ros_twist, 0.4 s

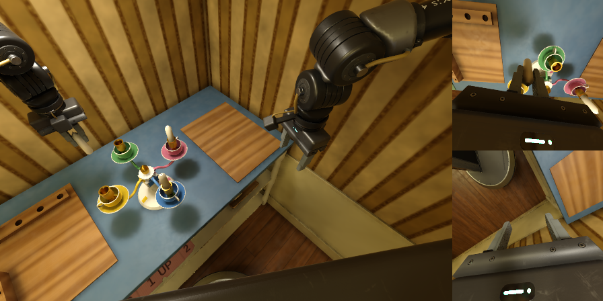R 410 -234 1081, 0 0 -100, 97 24 0, 70. L 583 355 1048, 0 0 -100, 45 -89 0, 19. Base. Camera 123 -11 1529, 59 -10 -80, -16 -99 0

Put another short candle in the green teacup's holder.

right_twist: {linear: {x: 0.000, y: 0.000, z: 0.000}, angular: {x: 0.00, y: 0.00, z: 0.00}}
right_gripper: {position: 0.070}
left_twist: {linear: {x: 0.061, y: -0.177, z: 0.019}, angular: {x: -0.01, y: 0.00, z: -0.27}}
left_gripper: {position: 0.000}
cmd_vel: {linear: {x: 0.000, y: 0.000}, angular: {z: 0.000}}
